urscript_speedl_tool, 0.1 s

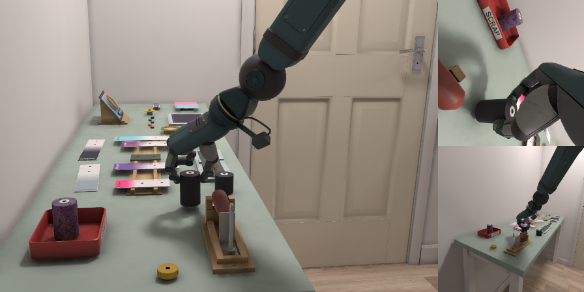R -50 285 848, -5 90 44, -99 0 -12, 19, tips 15 22 124, 15 69 125, 7 43 69. Base. Camera 1147, 0 26 97, 100 -1 0

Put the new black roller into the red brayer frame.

speedl(in_tool([-0.041, 0.000, -0.084, 0.00, 0.00, 0.00]), a=5)
rq_move(244)
set_thumb([0.000, 0.000, 0.000])
set_index([0.000, 0.000, 0.000])
set_middle([0.000, 0.000, -0.018])
set_base([0.000, 0.000, 0.00])
